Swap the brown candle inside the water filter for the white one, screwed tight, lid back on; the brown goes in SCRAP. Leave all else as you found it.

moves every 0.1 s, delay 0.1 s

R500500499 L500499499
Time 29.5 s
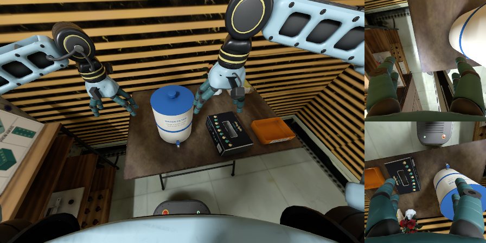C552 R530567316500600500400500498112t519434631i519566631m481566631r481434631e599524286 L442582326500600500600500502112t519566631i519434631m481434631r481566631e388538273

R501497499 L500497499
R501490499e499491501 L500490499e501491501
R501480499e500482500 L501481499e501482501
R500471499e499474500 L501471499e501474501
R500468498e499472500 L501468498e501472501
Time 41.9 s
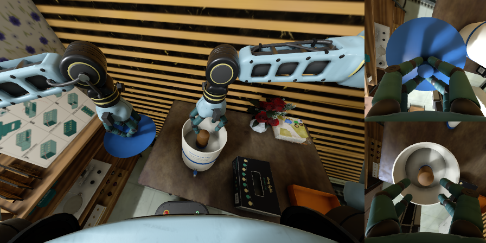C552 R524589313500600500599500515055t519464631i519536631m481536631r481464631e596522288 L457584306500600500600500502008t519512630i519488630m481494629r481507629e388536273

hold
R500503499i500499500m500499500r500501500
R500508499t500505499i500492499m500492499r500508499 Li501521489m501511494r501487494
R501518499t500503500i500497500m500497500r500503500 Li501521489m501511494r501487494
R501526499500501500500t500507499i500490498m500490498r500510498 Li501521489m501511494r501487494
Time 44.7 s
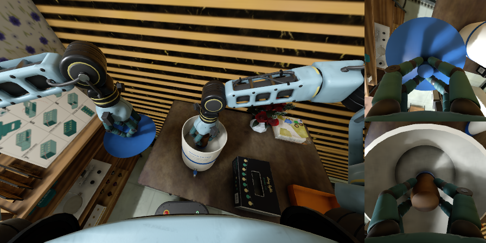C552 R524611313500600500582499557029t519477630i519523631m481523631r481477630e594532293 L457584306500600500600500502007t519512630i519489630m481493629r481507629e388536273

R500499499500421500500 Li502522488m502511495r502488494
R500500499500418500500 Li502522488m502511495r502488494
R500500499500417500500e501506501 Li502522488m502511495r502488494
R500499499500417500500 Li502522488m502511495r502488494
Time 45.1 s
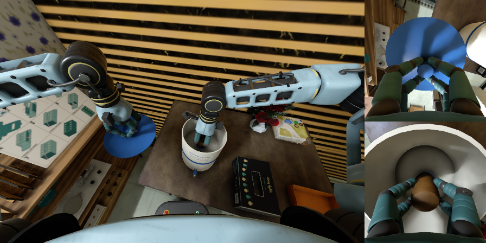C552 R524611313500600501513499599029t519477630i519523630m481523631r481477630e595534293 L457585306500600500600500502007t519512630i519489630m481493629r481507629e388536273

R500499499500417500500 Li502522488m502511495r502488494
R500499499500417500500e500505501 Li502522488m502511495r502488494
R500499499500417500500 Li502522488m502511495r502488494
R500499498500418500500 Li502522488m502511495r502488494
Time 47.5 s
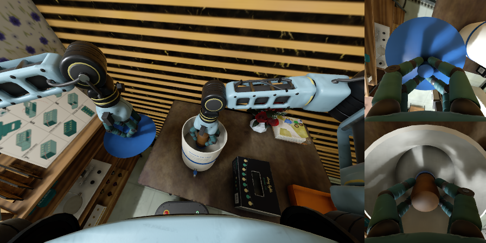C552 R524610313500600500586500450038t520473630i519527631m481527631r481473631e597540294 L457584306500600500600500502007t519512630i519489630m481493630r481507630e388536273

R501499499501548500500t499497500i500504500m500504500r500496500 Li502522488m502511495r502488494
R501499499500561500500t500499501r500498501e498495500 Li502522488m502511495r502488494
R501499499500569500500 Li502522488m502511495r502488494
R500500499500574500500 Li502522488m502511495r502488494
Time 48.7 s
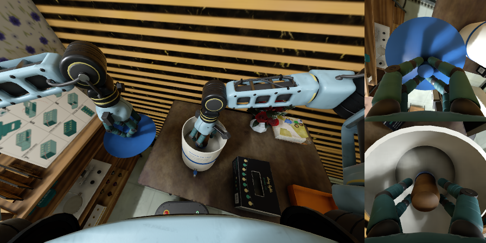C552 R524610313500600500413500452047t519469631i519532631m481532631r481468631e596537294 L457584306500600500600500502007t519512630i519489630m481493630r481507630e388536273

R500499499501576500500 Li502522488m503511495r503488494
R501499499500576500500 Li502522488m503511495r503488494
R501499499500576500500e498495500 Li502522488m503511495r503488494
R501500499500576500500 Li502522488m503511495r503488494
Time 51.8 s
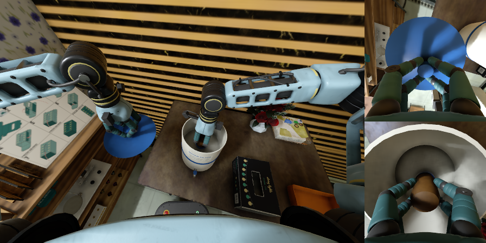C552 R524611313501600500535500594030t520478630i519523631m481523631r481477631e594533293 L457585306500600500600500502007t519512630i519489630m481493630r481507630e388536272

R499497499500447501500 Li503522488m503510495r503488494
R499497499500433501500 Li503522488m503510495r503488494
R499497499500425500500e500504501 Li503522488m503510495r503488494
R499497499500422500500 Lt498488495i503522488m503510495r503488494
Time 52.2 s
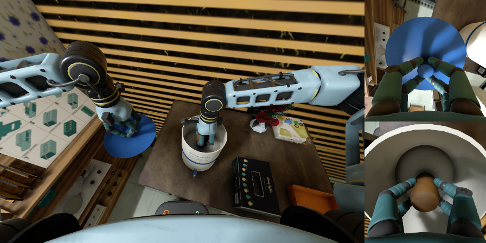C553 R524611313500600500475500597030t520477630i519523631m481522631r481477631e595535293 L457584306500600500600500502007t519512630i519489630m481493630r481507630e388536272

R499497499500420500500 Li503522488m503510495r503488494
R499497499500420500500e500505501 Li503522488m503510495r503488494
R499497499500420500500 Li503522488m503510495r503488494
R499497499500420500500e499503501 Li503522488m503510495r503488494
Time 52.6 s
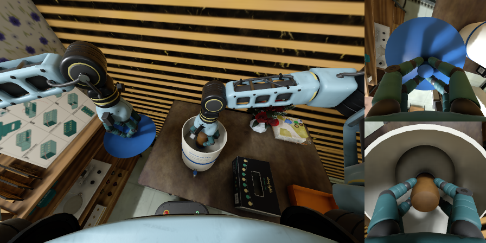C553 R524611313500600500411500546030t520477630i519523631m481522631r481477631e595536293 L457585306500600500600500502007t518513630i519489630m481493630r481507630e388536272

R499497499500420500500 Li503522488m503510495r503488494
R499497499500420500500 Li503522488m503510495r503488494
R499497499500420500500e499503501 Li502522488m503510495r503488494
R499497499500420500500 Li502522488m503510495r503488494
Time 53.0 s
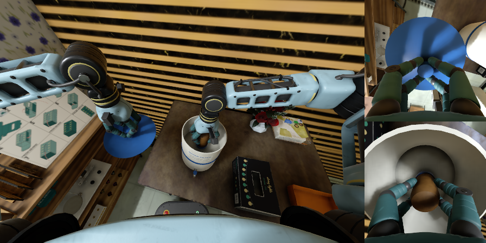C553 R524611313500600500407500464030t520477630i519523631m481522631r481477631e596538293 L457585306500600500600500502007t518513630i519489630m481493630r481507630e388536272

R500497499500420500500 Li502522488m503510495r503488494
R500497499500420500500e498502501 Li502522488m503510495r503488494
R500497499501420500500 Li502522488m503510495r503488494
R499497499501421500500 Li502522488m503510495r503488494
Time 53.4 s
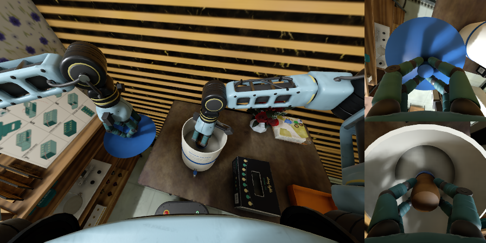C552 R524611313500600500465499406030t520478630i519523631m481522631r481477631e596539293 L457585306500600500600500502007t518513630i519489630m481493630r481507630e388536272

R499497499501421500500e498501501 Li502522488m503510495r503488494
R499497499501421500500 Li502522488m503510495r503488494
R499497499501420500500 Li502522488m503510495r503488494
R499497499501427500500 Li502522488m503510495r503488494
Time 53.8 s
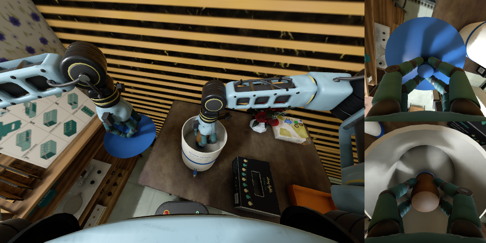C552 R524610313500600500546500411030t520478630i519523631m481523631r481477631e596539294 L457585306500600500600500502007t518513630i519489630m481493630r481507630e388536272

R499497499500438500500e501500500 Li502522488m503510495r503488494
R499497499500455500500t499511496i500481493m500482493r500519493 Li502522488m503510495r503488494
R499498499501473500500t500499500i500501500m500499500r500501500 Li502522488m503510495r503488494
R499498499501488500500t500498500i500502500m500502500r500498500 Li502522488m503510495r503488494
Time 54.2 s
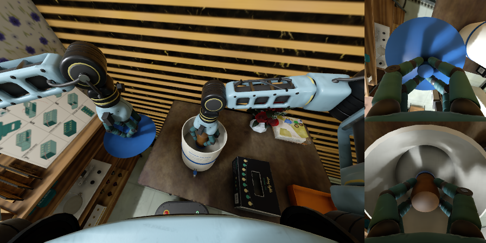C553 R524610313500600500587500450032t520477630i519525631m481524631r481477631e596540294 L457585306500600500600500502007t518513630i519489630m481493630r481507630e388536272

R500498499501499500500t500496500i500503500m500503500r500496500 Li502522488m503510496r503488494
R500498499500511500500t500493501i500505500m500506500r500493500 Li502522488m503510496r503488494
R500499499500524500500t499492501i500505500m500507500r500493500 Li502522488m503510495r503488494
R500499499500540500500t499495501i500505500r500495500 Li502522488m503510495r503488494
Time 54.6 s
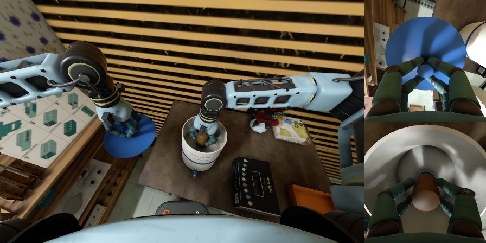C552 R524610313500600500583500445044t519470631i519530631m481529631r481471631e597540294 L457585306500600500600500502007t518513630i519489630m481493630r481507630e388536273

R501500499500555500500i500502500m500502500r500498500e499498500 Li502522488m503510495r503488494
R501500499500566500500 Li502522488m503510495r503488494
R501500499500572500500 Li502522488m503510495r503488494
R500500499500575500500e500496500 Li502522488m503510495r503488494
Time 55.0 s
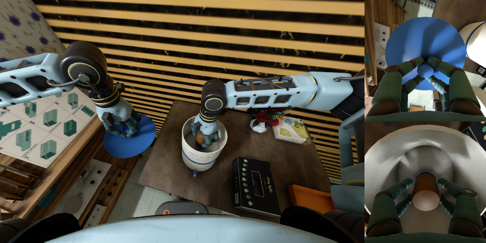C552 R524610313500600500535500406048t519468631i519532631m481532631r481469631e596539294 L457584306500600500600500502007t518513630i519489630m481493630r481507630e388536273

R500499499500576500500 Li502522488m503510495r503488494
R500499499500576500500 Li502522488m503510495r503488494
R501499499500576500500e498496500 Li502522488m503510495r503488494
R501499499500576500500 Li502522488m503510496r503488494
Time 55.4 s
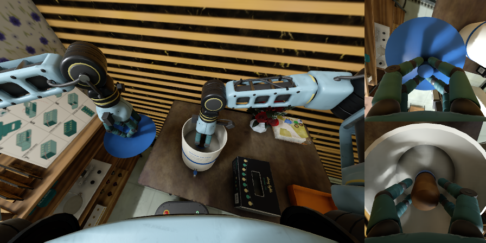C552 R524610313500600500457500410048t519468631i519532631m481532631r481469631e596538294 L457585306500600500600500502007t518513630i519489630m481493630r481507630e388536273

R501500499500576500500 Li502522488m503510496r503488494
R500500498500576500500e498495500 Li502522488m503510496r503488494
R500500499500576500500 Lt499488495i502522488m503510495r503488494
R500499499500576500500 Li502522488m503510495r503488494
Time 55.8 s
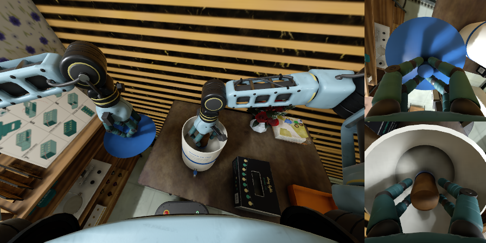C552 R524610313500600500405500469048t519468631i519532631m481532631r481469631e596537294 L457584306500600500600500502007t518513630i519489630m481493630r481507630e388536273

R501499499500576500500e498496500 Li502522488m503510495r503488494
R501499499500576500500 Li502522488m503510495r503488494
R501500499500576500500 Li502522488m503510495r503488494
R501500499500576500500e497494500 Li502522488m503510495r503488494
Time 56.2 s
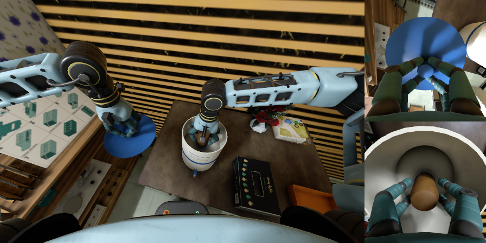C552 R524610313500600500412500548048t519468631i519532631m481532631r481469631e595536293 L457584306500600500600500502007t519512630i519489630m481493630r481507630e388536273

R500500499501576500500 Li502522488m503510495r503488494
R500499499501576500500 Li502522488m503510495r503488494
R500499498501576500500 Li502522488m503510496r503488494
R501499498500571500500t500505500i500495500m500495500r500505500e499495499 Li502522488m503510496r503488494
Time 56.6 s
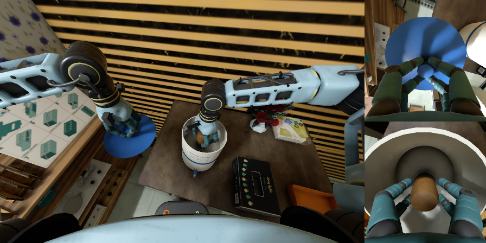C552 R524610313500600500474500597048t519468631i519532631m481532631r481469631e595534293 L457585306500600500600500502007t519512630i519489630m481493630r481507630e389536273

R501500499500562501500 Li502522488m503510495r503488494
R501500499500548500500t500505500i500495500m500495500r500505500 Li502522488m503510495r503488494
R500499499500533500500t500505500i500495500m500495500r500505500 Li502522488m503510495r503488494
R500499499500520500500t500505500i500495500m500495500r500505500 Li502522488m503510495r503488494
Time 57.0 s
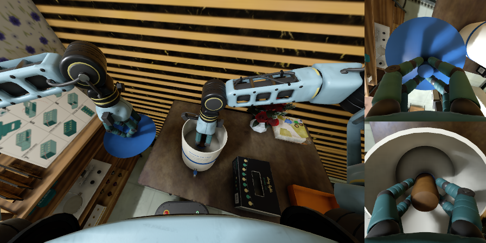C552 R524610313500600500531500595037t519474631i519527631m481527631r481474631e595533293 L457584306500600500600500502007t519512630i519489630m481493630r481507630e388536273

Rt500506500i500495500m500495500r500499500 Li502522488m503510495r503488494
Rt500501500i500499500m500498500r500501500 Li502522488m503510495r503488494
Rt500510497i500485496m500485496r500516496 Li502522488m503510495r503488494
Rt500517493i500475490m500474490r500528490 Li502522488m503510495r503488494
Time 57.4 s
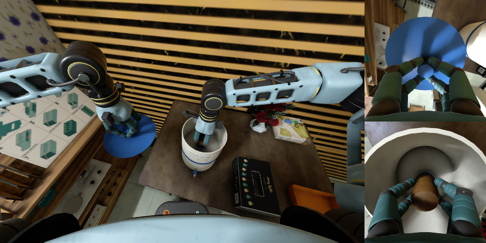C552 R524610313500600500539500592032t519476632i519524631m481525632r481475631e595533293 L457584306500600500600500502007t519512630i519489630m481493630r481507630e388536273

Rt500518493i500474489m500473489r500528489 Li502522488m503510495r503488494
Li502522488m503510495r503488494
R500499499501494500500t499519493i500470487m500469486r500531486 Li502522488m503510496r503488494
R500499499500482500500t499522491i500467484m500466483r500534483 Li502522488m503510496r503488494
R500499499500465500500t499523490i500466483m500465482r500536482e502501500 Li502522488m503510495r503488494
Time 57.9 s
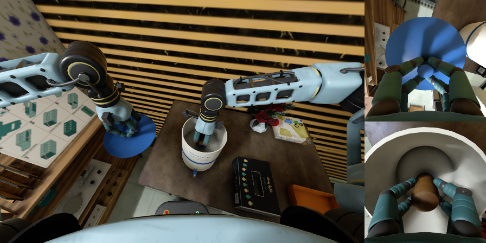C552 R524610313500600500537500593029t519478630i519523631m481524631r481476631e594533293 L457584306500600500600500502007t519512630i519489630m481493630r481507630e388536273

R500499499500447500500t500517493i500473488m500472488r500528488 Li502522488m503510495r503488494
R500499499500434500500t500515495i500476490m500474490r500526490e500503501 Li502522488m503510495r503488494
R500499499500426500500t499518493i500472487m500471487r500529487 Li502522488m503510495r503488494
R500499499500422500500t499520492i500469485m500468485r500533485 Li502522488m503510495r503488494
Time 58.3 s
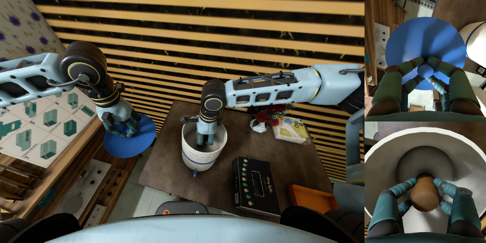C552 R524610313500600500484500599029t520478630i519523631m481524631r481476631e595534293 L457584306500600500600500502007t519512630i519489630m481493630r481507630e388536273

R500499500500421500500t499522491i500466483m500465483r500536482e503504500 Li502522488m503510495r503488494
R500499500500421500500 Li502522488m503510495r503488494
R500499500500421500500 Li502522488m503510495r503488494
R500499500500421500500e502504500 Li502522488m503510495r503488494
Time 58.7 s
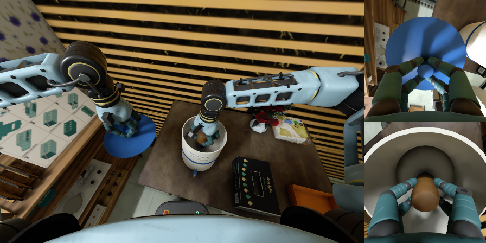C552 R524610313500600500416500554028t519478630i519522631m481523631r481477631e595536294 L457585306500600500600500502007t519512630i519489630m481493630r481507630e388536273

R500499500500421500500 Li502522488m503510495r503488494
R500499500500421500500 Li502522488m503510496r503488494
R500499500500421500500e499504501 Li502522488m503510496r503488494
R499499500500420500500 Li502522488m503510495r503488494
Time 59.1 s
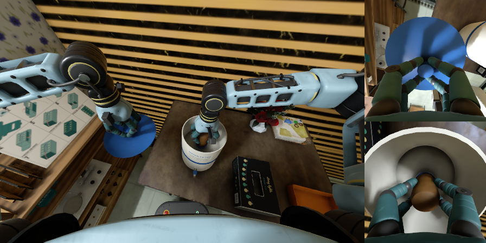C552 R524610313500600500404500473028t519478630i519522631m481523631r481477631e596537294 L457584306500600500600500502007t519512630i519489630m481493630r481507630e388536273

R499499500500420500500 Li502522488m503510495r503488494
R499499500500421500500e499503501 Li502522488m503510495r503488494
R499499500500421499500 Li502522488m503510495r503488494
R499499499500421499500 Li502522488m503510495r503488494
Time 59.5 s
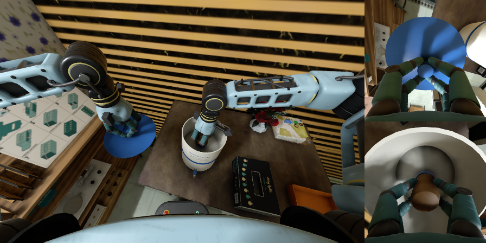C552 R524610313500600500456500410028t519478630i519523631m481524631r481477631e596538294 L457585306500600500600500502007t519512630i519489630m481493630r481507630e388536273

R499499499500421500500e499502501 Li502522488m503510495r503488494
R499499499500421500500 Li502522488m503510495r503488494
R499499499500421500500 Li502522488m503510495r503488494
R499499499501427500500 Li502522488m503510495r503488494
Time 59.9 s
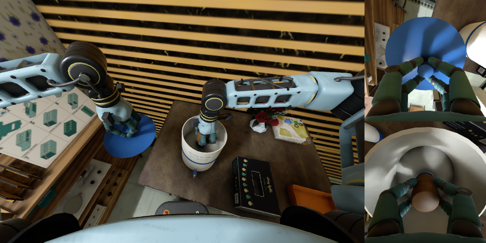C552 R524610313500600500538500407028t519478630i519523631m481524631r481477631e596540294 L457585306500600500600500502007t519512630i519489630m481493630r481507630e388536273

R499499499500438500500e501500500 Li502522488m503510495r503488494
R499499499500455500500t499511496i500481493m500481493r500519493 Li502522488m503510496r503488494
R499499499500473500500t500499500i500500501m500499500r500499500 Li502522488m503510496r503488494
R499499499501488500500t500498500i500502500m500502500r500498500 Li502522488m503510495r503488494
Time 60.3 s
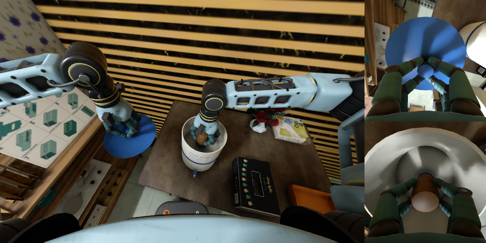C552 R524610313500600500585500448029t519478630i519523631m481524631r481476631e596540294 L457585306500600500600500502007t519512630i519489630m481493630r481507630e388536273

R500499498501499500500t500496500i500504500m500504500r500496500 Li502522488m503510495r503488494
R500499498500511500500t500493500i500506499m500506500r500493500 Li502522488m503510495r503488494
R500499499500524500500t499492501i500507500m500506500 Li502522488m503510495r503488494
R500499499500540500500t499495501m500504500 Li502522488m503510495r503488494
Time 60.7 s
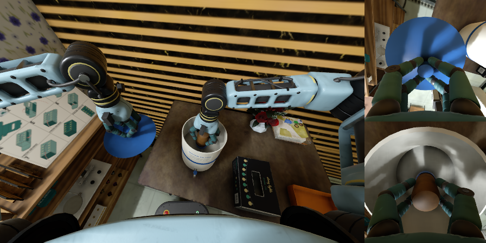C552 R524610313500600500586500449040t519472630i519528631m481529631r481471631e597540294 L457585306500600500600500502007t519512630i519489630m481493630r481507630e388536273

R500500499500555500500i500502500r500498500 Li502522488m503510495r503488494
R501500499500566500500e499497500 Li502522488m503510495r503488494
R501500499500572500500 Li502522488m503510495r503488494
R501499499500575500500 Li502522488m503510495r503488494
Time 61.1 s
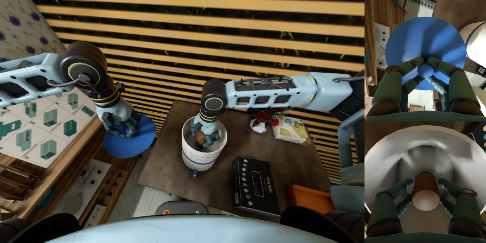C552 R524610313500600500545500411047t518469631i519532631m481532631r481469631e597539294 L457585306500600500600500502007t519512630i519489630m481493630r481507630e388536273

R500500498500576500500e499496500 Li502522488m503510495r503488494
R500500499500576500500 Li502522488m503510496r503488494
R500500499500576500500 Li502522488m503510496r503488494
R500499499500576500500e498495500 Li502522488m503510495r503488494
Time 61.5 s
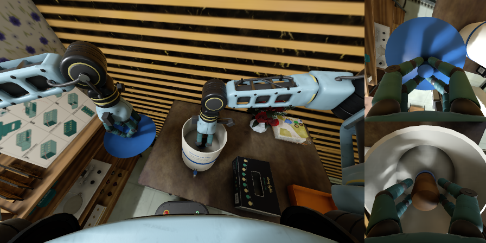C552 R524610313500600500467500406047t518469631i519532631m481532631r481469631e596538294 L457585306500600500600500502007t519512630i519489630m481493630r481507630e388536273

R501499499500576500500 Li502522488m503510495r503488494
R501499499500576500500 Li502522488m503510495r503488494
R501500499500576500500e498495500 Li502522488m503510495r503488494
R500500499500576500500 Li502522488m503510495r503488494
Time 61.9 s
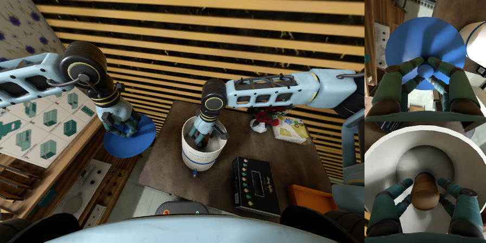C552 R524609313500600500409500459047t518469631i519532631m481532631r481469631e596537293 L457584306500600500600500502007t519512630i519489630m481493630r481507630e388536273

R500500499500576500500 Li502522488m503510495r503488494
R500499499500576500500e498495500 Li502522488m503510495r503488494
R501499499500576500500 Li502522488m503510495r503488494
R501499499500576500500 Li502522488m503510495r503488494
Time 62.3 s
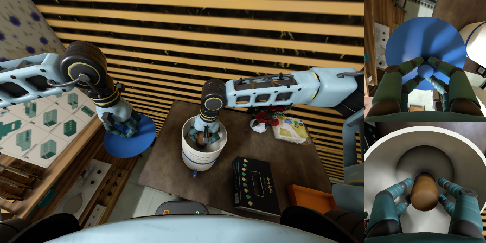C552 R524610313500600500407500538047t518469631i519532631m481532631r481469631e595535293 L457585306500600500600500502007t519512630i519489630m481493630r481507630e388536273

R501499499500576500500e500495499 Li502522488m503510495r503488494
R500500499501575500500 Li502522488m503510495r503488494
R500500499501575500500 Li502522488m503510496r503488494
R500500498501571500500t500505500i500495500m500495500r500505500e497494500 Li502522488m503510496r503488494
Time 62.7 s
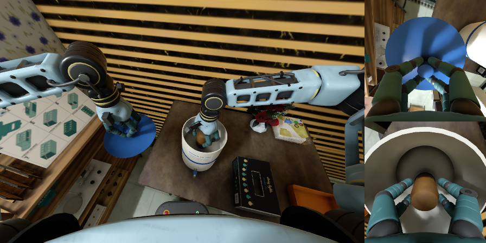C552 R524609313500600500463500593047t518469631i519532631m481532631r481469631e595534293 L457584306500600500600500502007t519512630i519489630m481493630r481507630e388536273

R501499498500563500500 Li502522488m503510495r503488494
R501499499500549500500t500505500m500495500 Li502522488m503510495r503488494
R501499499500533500500t500506500i500495500m500495500r500505500 Li502522488m503510495r503488494
R500500499500519500500t500506500i500495500m500495500r500505500 Li502522488m503510495r503488494
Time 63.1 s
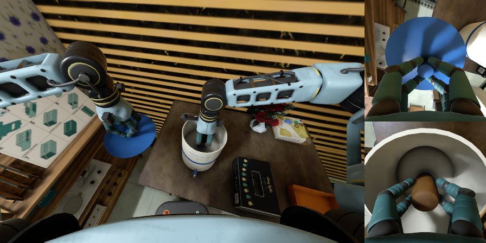C552 R524610313500600500527500596038t518474631i519527631m481527631r481473631e595533293 L457585306500600500600500502007t519512630i519489630m481493630r481507630e388536273

Rt500501500i500495500m500495500r500499500 Li502522488m503510495r503488494
Rt500505498i500494498m500493498r500506498 Li502522488m503510495r503488494
Rt500514495i500480493m500479493r500521493 Li502522488m503510495r503488494
Rt500524491i500468486m500467486r500534486 Li502522488m503510495r503488494
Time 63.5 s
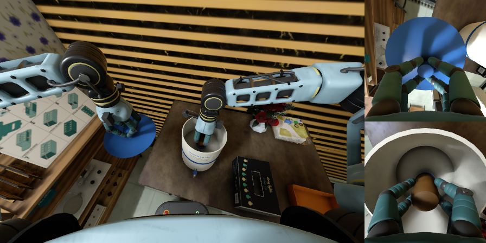C552 R524610313500600500538500593033t519475631i519524631m481525631r481474631e594533293 L457585306500600500600500502007t519512630i519489630m481493630r481507630e388536273

Rt500525490i500466484m500464483r500536483 Li502522488m503510495r503488494
Rt500521492i500470487m500468486r500532486 Li502522488m503510495r503488494
R500499499500494501500t499517494i500474490m500472489r500527490 Li502522488m503510496r503488494
R500499499500483501500t499519493i500471487m500469486r500530487 Li502522488m503510496r503488494
R500499499500466501500t499518493i500472488m500471487r500528488e500501500 Li502522488m503510495r503488494
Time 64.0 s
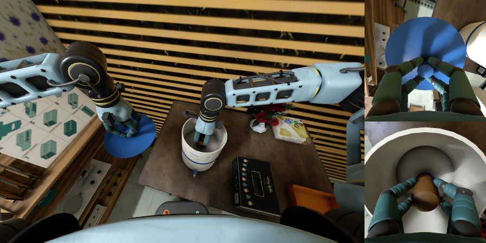C552 R524610313500600500536500593029t519478630i519523630m481524631r481476631e595533293 L457585306500600500600500502007t519512630i519489630m481493630r481507630e388536273

R500499499500448500500t499515495i500476491m500474490r500525491 Li502522488m503510495r503488494
R500499499500434500500 Li502522488m503510495r503488494
R500499499500426500500t499518493i500472488m500471487r500529488e503504500 Li502522488m503510495r503488494
R500499499500422500500t499520492i500469486m500468485r500532485 Li502522488m503510495r503488494
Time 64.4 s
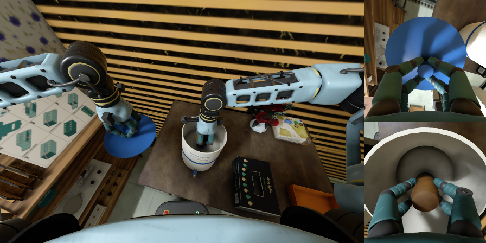C552 R524610313500600500483500599029t519478630i519523630m481524631r481476631e595534293 L457585306500600500600500502007t519512630i519489630m481493630r481507630e388536273

R500499499500421500500t499523491i500466484m500465483r500535483 Li502522488m503510495r503488494
R500499499500421500500e503504500 Li502522488m503510495r503488494
R500499499500421500500 Li502522488m503510495r503488494
R500499500500421500500 Li502522488m503510495r503488494
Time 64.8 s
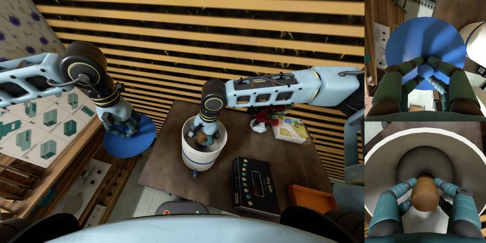C552 R524610313500600500415500553028t519478630i519523630m481524631r481476631e595535293 L457584306500600500600500502007t519512630i519489630m481493630r481507630e388536273

R500499500500421500500e500505501 Li502522488m503510495r503488494
R500499500500421500500 Li502522488m503510495r503488494
R500498500500420500500 Li502522488m503510496r503488494
R500498500500420500500e499504501 Li502522488m503510496r503488494
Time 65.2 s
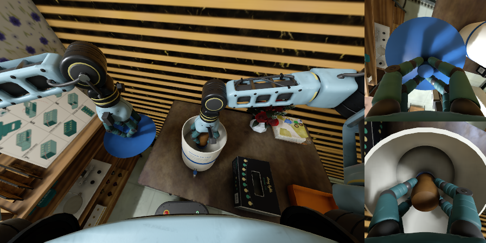C552 R524610313500600500404500473028t519478630i519523630m481523631r481476631e596537293 L457585306500600500600500502007t519512630i519489630m481493630r481507630e388536273

R500498500500420500500 Li502522488m503510495r503488494
R499498499500421500500 Li502522488m503510495r503488494
R499498499500421500500e499502501 Li502522488m503510495r503488494
R499498499500421500500 Li502522488m503510495r503488494
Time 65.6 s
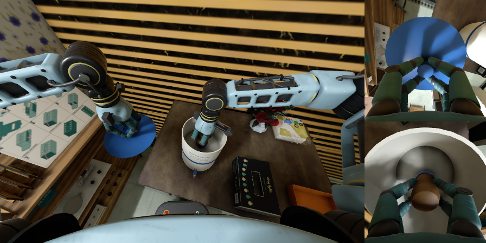C552 R524610313500600500457500410028t519478630i519523630m481524631r481476631e597539293 L457585306500600500600500502007t519512630i519489630m481493630r481507630e388536273

R499498499500421500500 Li502522488m503510495r503488494
R499498499500421500500e499502501 Li502522488m503510495r503488494
R499498499501421500500 Li502522488m503510495r503488494
R499497499501427500500 Li502522488m503510495r503488494
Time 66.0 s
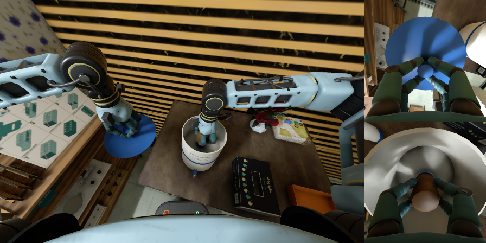C552 R524610313500600500538500408028t519478630i519523630m481524631r481476631e597540293 L457585306500600500600500502007t519512630i519489630m481493630r481507630e388536272

R499496499501438500500 Li502522488m503510495r503488494
R500496499500455500500 Li502522488m503510495r503488494
R500497499500474500500 Li502522488m503510495r503488494
Li502522488m503510495r503488494
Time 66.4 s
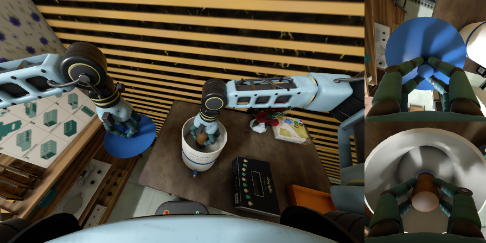C552 R524609313500600500586500449028t519478630i519523630m481524631r481476631e597541294 L457585306500600500600500502007t519512630i519489630m481493630r481507630e388536273

Li502522488m503510496r503488494
Rt499517494i501474489m501473488r501527488 Li502522488m503510496r503488494
Rt499515495i501476491m501475490r501525490 Li502522488m503510495r503488494
Ri501476491m501474490r501525490 Li502522488m503510495r503488494
